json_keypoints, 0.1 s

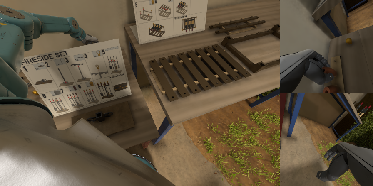R 100 -419 520, 0 0 -100, 100 -1 0, 50, tips 15 14 125, 21 80 125, 4 79 125. L 554 628 691, -15 5 -99, -99 -7 14, 21, tips 15 -29 124, 21 -64 125, 4 -66 125. Base. Head 33 59. Camera 190 37 1202, 44 28 -85, 54 -84 0
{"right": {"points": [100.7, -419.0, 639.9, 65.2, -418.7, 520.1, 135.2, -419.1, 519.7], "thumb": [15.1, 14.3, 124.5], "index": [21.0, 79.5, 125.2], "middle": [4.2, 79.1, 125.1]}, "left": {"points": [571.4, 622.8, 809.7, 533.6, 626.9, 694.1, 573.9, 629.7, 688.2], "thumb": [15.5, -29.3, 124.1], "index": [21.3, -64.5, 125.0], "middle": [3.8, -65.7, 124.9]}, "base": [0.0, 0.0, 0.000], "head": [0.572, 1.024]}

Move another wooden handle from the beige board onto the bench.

{"right": {"points": [100.7, -419.0, 639.8, 64.9, -418.7, 520.0, 135.3, -419.1, 519.7], "thumb": [15.2, 14.1, 124.5], "index": [21.0, 79.9, 125.6], "middle": [4.2, 79.5, 125.2]}, "left": {"points": [571.5, 622.9, 835.7, 541.0, 627.4, 719.0, 566.5, 629.2, 715.3], "thumb": [16.5, -45.3, 119.1], "index": [20.3, -53.5, 122.0], "middle": [4.8, -59.7, 122.9]}}
